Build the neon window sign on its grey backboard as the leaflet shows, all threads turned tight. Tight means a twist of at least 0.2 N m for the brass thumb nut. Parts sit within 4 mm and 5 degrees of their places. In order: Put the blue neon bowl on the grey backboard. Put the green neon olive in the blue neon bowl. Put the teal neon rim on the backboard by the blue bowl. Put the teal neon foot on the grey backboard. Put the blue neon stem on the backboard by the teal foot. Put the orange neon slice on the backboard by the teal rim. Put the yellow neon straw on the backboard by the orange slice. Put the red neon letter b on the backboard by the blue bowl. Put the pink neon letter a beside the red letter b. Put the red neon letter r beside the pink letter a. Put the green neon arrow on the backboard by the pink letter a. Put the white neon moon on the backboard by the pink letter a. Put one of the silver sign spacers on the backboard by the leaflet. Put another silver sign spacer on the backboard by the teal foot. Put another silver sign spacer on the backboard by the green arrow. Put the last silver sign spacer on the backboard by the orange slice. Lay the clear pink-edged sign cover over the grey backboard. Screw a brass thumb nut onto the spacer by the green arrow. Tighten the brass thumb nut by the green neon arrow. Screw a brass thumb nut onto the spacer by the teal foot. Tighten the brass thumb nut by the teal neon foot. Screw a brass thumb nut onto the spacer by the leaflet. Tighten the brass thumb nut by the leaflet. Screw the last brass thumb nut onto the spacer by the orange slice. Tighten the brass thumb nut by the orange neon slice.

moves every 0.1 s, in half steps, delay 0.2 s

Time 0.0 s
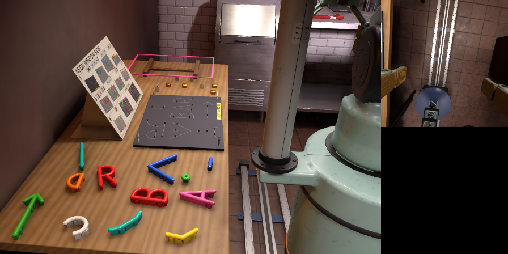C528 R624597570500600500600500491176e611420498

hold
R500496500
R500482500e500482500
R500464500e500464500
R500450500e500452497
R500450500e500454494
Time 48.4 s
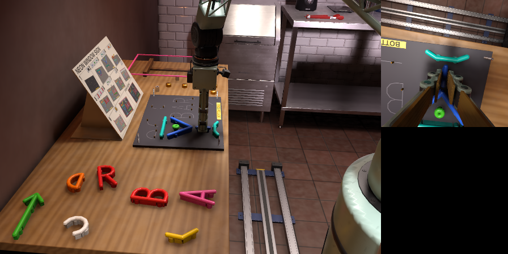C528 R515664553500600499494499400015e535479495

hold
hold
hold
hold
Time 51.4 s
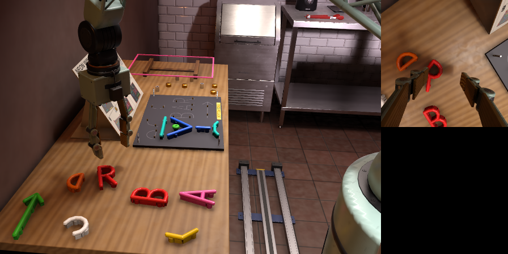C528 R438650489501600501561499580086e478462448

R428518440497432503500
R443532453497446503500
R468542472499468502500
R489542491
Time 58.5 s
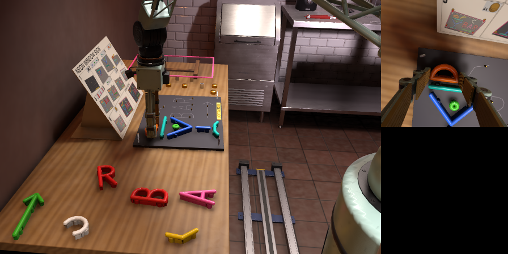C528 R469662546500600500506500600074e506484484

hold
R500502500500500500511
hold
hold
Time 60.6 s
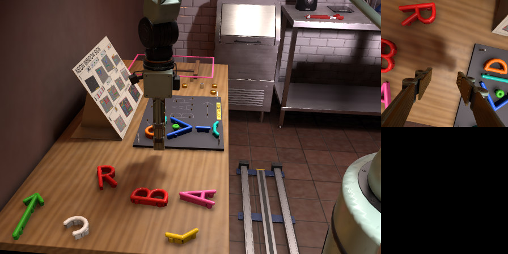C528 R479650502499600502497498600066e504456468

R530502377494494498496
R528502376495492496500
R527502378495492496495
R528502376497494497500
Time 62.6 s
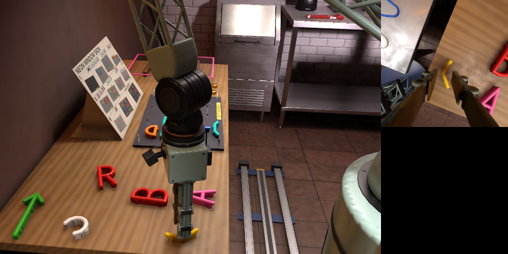C528 R497659419500600500482500598038e470462439

R500536500
R500522500
hold
hold
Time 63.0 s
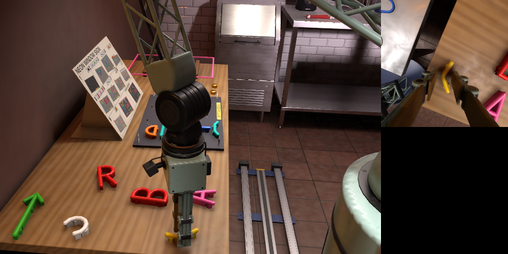C528 R497666419500600500481500598038e467469441

R500500500500500500471
hold
hold
hold
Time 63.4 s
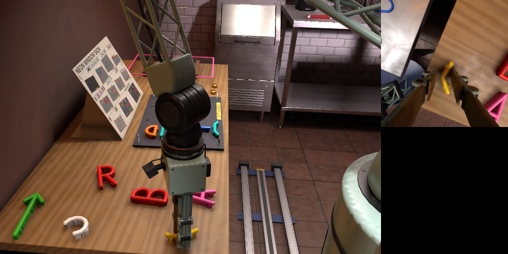C528 R497666419500600500481500598038e467470441

hold
hold
hold
hold
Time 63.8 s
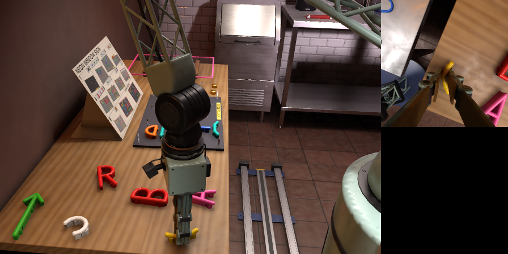C528 R497666419500600500481500598018e467470441

R500484500
R500466500
R500444500
R499430507500502500500
R494432532498506499500
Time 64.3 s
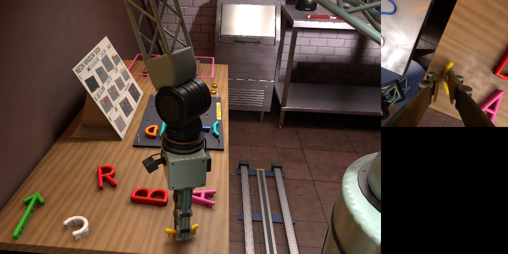C528 R497661419500600500481500598018e469466440

R488448559498512499500
R478474592498520499500
R470492617500526500500
R469500627500528500500
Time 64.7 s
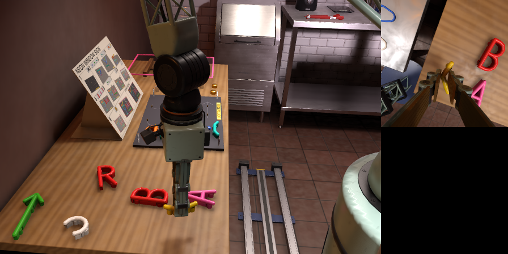C528 R495649427500600500487500599018e479449438

R469502627502526501500
R469500624504526501500
R466500624506528502500
R464500623503528503500
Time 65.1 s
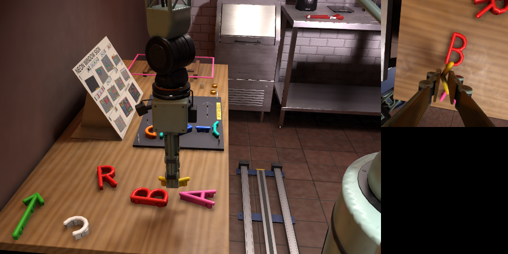C528 R490649454501600498507502600018e492446450

R468500628503528503500
R470502628503526503500
R472504627506526502500
R472504627507526501500
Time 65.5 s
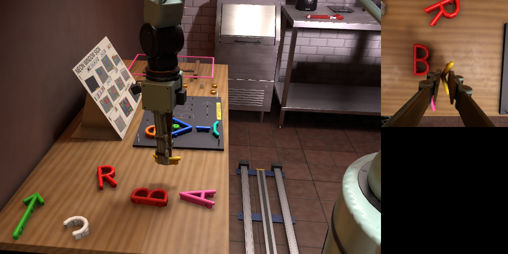C528 R483648481501600497527502596018e500449458

R470502625506528500500
R470502625504528501500
R469502627506526502500
R470504625506526502500
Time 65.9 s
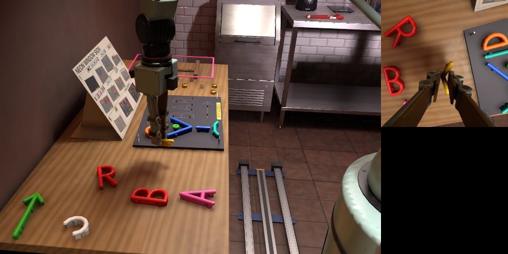C528 R477648508501600497546502589018e504456467

R469504627506528502500
R469504627506528502500
R470502625506526502500
R470504625507526501500
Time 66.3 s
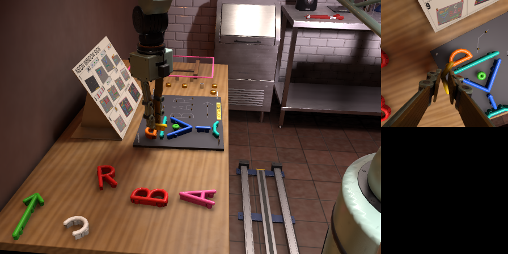C528 R471648535501600497563502578018e507467476

R470508620507526501500
R474528597506520502500
R483546568506514502500
R491554535
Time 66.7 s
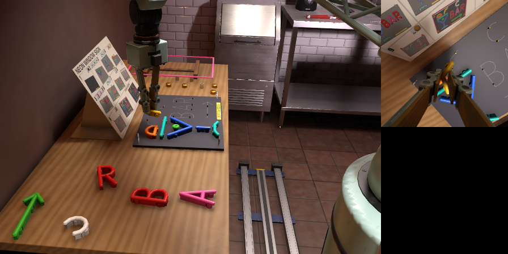C528 R465649560501600497577501564018e508484485

R495544512
R498528499
R498516496504500501500
R497506497
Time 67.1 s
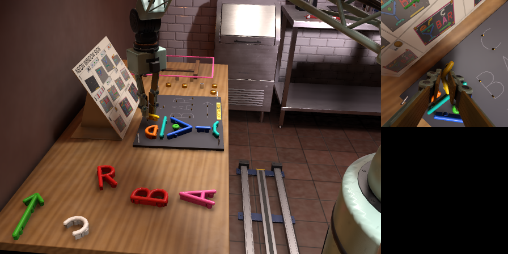C528 R464658567500600498579501561018e508498490

hold
R500502500
hold
hold
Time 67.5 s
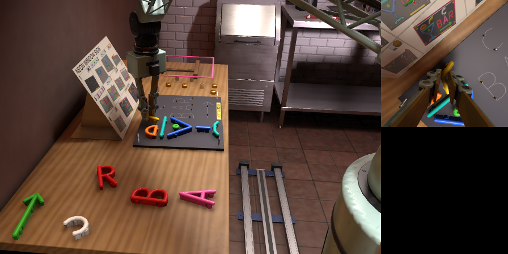C528 R463660567500600500579500561018e507498489

hold
R500502500500502500500
R500504500500504500500
R500508500
R500510500
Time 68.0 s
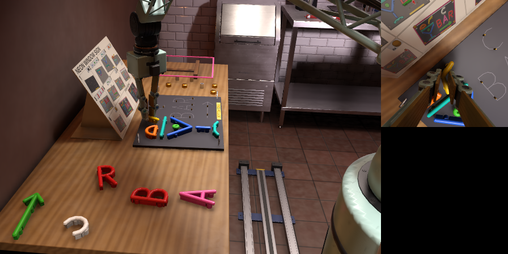C528 R463660567500600500580500560018e507498489

R500512500
R498512499
R498512499
R500510500
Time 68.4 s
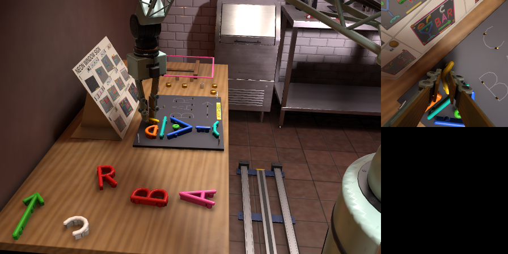C528 R463662567500600500580500559018e507499490

R500506500
hold
hold
R500502500500500500511
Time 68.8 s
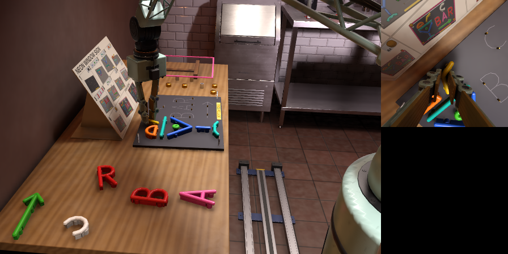C528 R463663567500600500580500559018e507501490

hold
hold
hold
hold
hold
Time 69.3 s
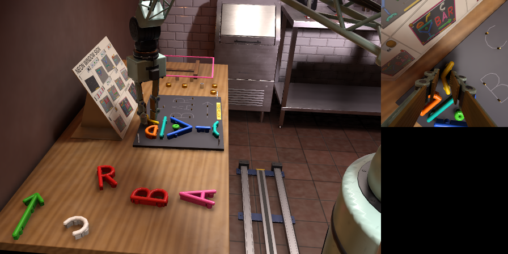C528 R463664567500600500580500559029e507501490

R500492500
R500478500
R500456494
R502436486500498500500
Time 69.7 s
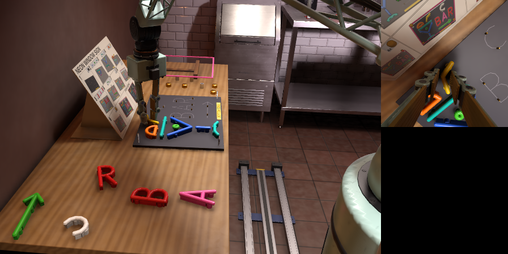C528 R463663567500600500580500559029e507501490

R506438457500492500506
R510462419498482499500
R514486387498476499512
R515496373498474499500
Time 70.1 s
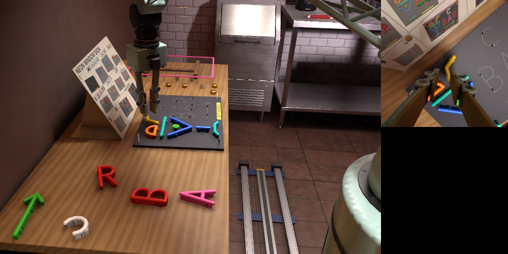C528 R464651560499600501578500563029e508488486

R517496368496474499507
R517500368494474498500
R517500368494474498505
R517500368495474496500
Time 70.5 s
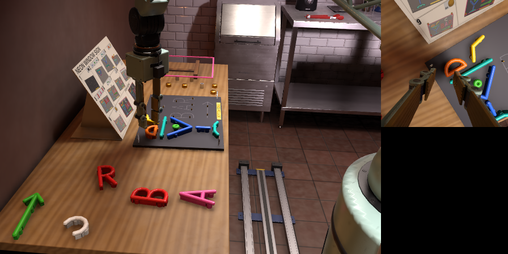C528 R468650530499600502563499578047e504467474

R515500370495474496506
R517502368494474498500
R517500368494474498505
R517502368494474498500
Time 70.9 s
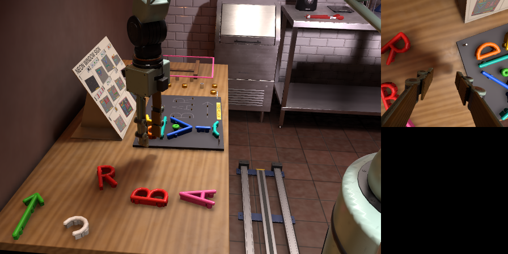C528 R471650503499600502546498589058e500456464

R515502367494472498506
R518502370494472498500
R517508380494476498503
R513522394495480496500
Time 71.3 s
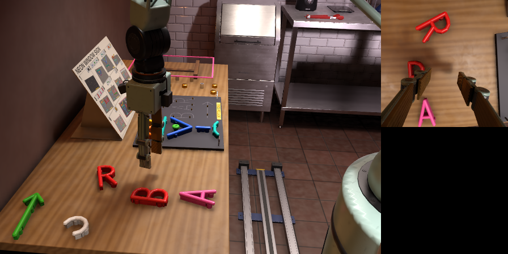C528 R474650478499600502530499595069e495451456

R509536426497484497500
R506544466497492497500
R504536493
R500520500
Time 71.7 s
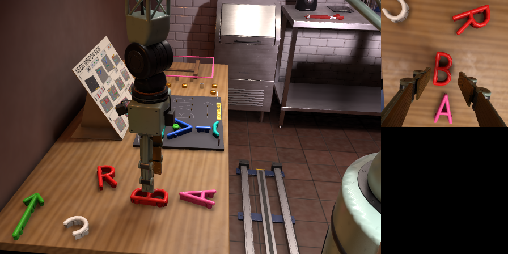C528 R476656458499600501517499599072e485454450

hold
hold
hold
R500514500
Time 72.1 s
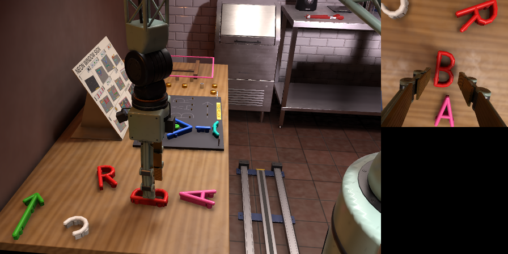C528 R476658458500600500517500598072e484456451

R500528500
R498538499
R498536499
R500520500
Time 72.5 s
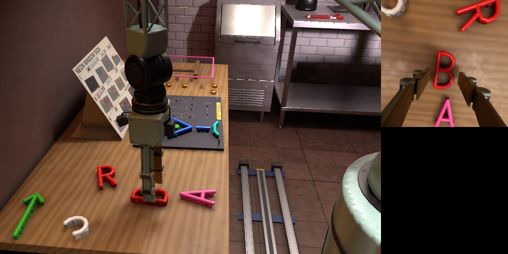C528 R476662458500600500517500598072e483459452

hold
R500500500
R500500500500500500471
hold
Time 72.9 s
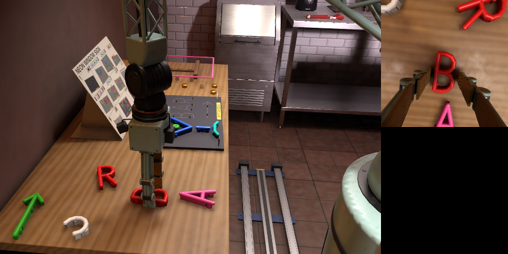C528 R476666458500600500517500599072e481464453

hold
hold
hold
hold
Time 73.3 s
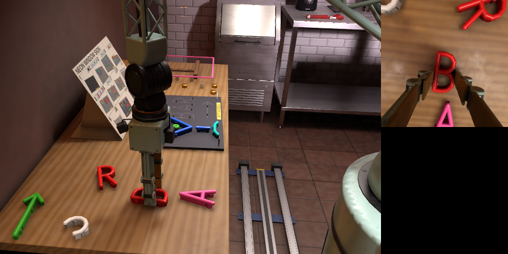C528 R476666458500600500517500599054e481464453

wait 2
R500484500
R500466500
R502440501
R501426508
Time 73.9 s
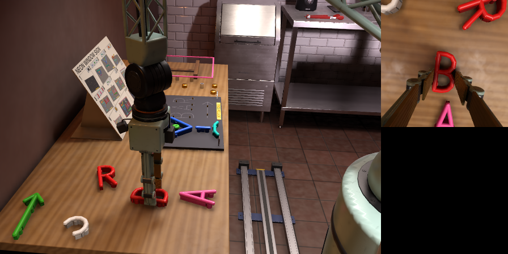C528 R476665458500600500517500599054e482463453

R504430535498498499500
R510450567
R517476602498498499500
R520494623500496500500
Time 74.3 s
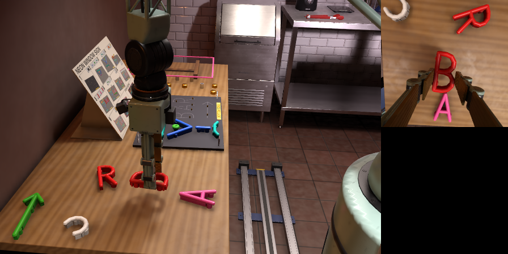C528 R477651461500600501517499599054e488450449

R520502632
R522502633503496500500
R522500633
R522500633506498500500
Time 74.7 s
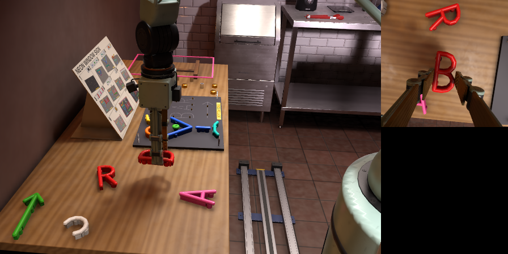C528 R481648488500600497514503599054e504452464

R522502633506496500500
R522502633
R522502633507496501500
R520502632
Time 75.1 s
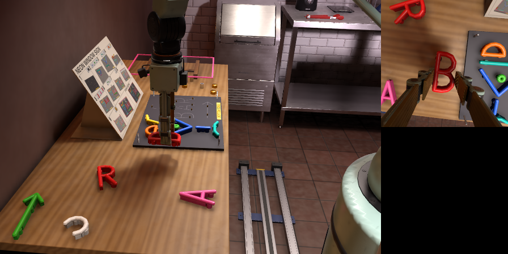C528 R485648513500600497512503599054e511457472

R522500633507498501500
R522502633506496500500
R521504635
R521504635506496500500
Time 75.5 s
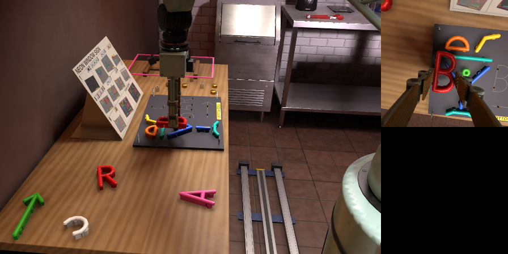C528 R490648541500600498509502600054e520466483

R520504632
R519506628507496501500
R517524608
R513542580
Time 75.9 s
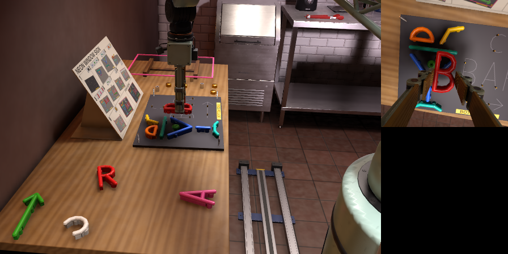C528 R494648569501600497506503600054e526482493

R506550542
R501546514507500501500
R499530502
R498518499
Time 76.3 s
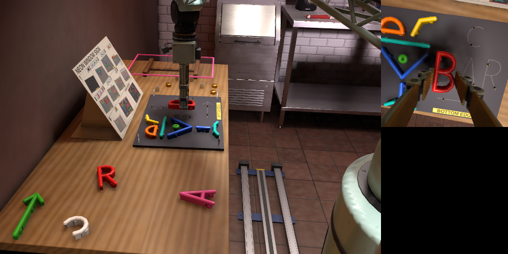C528 R497655586500600497505503600054e530499500

hold
hold
hold
R501504496
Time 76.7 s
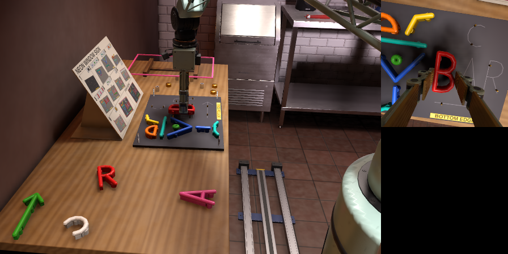C528 R497659586500600500505500600054e529501500

R501510496500498500500
R503512497
R501512498
R500510500
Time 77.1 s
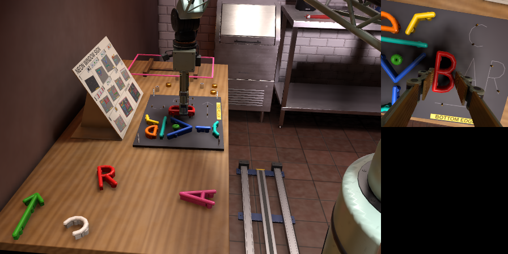C528 R497660586500600500504500600054e529501500

R500510500
R500512500
R500510500
hold
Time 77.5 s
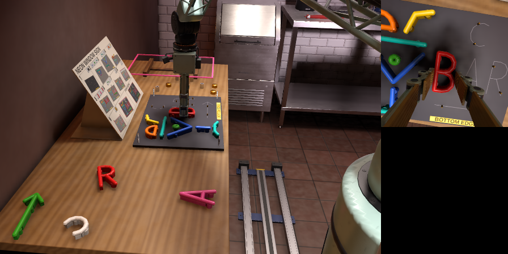C528 R497663586500600500504500600054e529503501

hold
R500504500500500500511
hold
hold
hold
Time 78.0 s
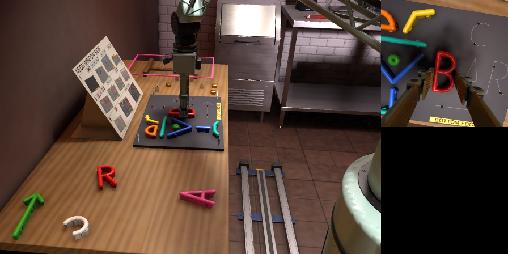C528 R497663586500600500504500600057e529504501

hold
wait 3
R500492500
R500476500
R501454493
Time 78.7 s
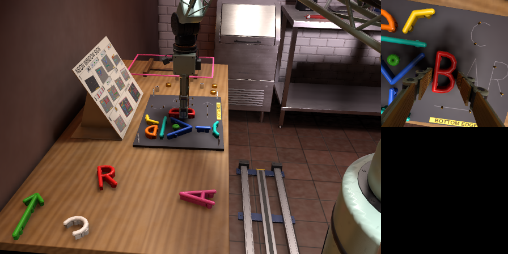C528 R497664586500600500504500600065e529503501

R501436480
R504440450
R508462412498502499500
R510486382498504499500
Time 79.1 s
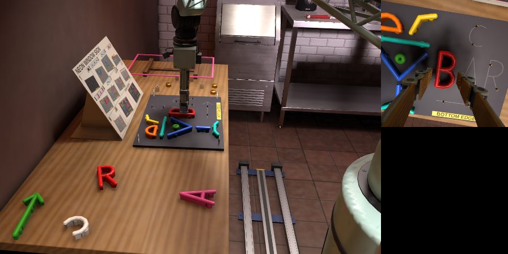C528 R497655584500600500504500600065e530495499

R511498369
R512498365496502499500
R512500365
R512500365494504498500
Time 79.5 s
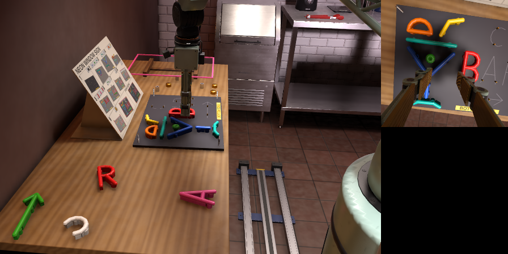C528 R499650562499600502506498600065e528474491

R512500365
R511500366493502499500
R513502366493502499500
R513502363494504498500
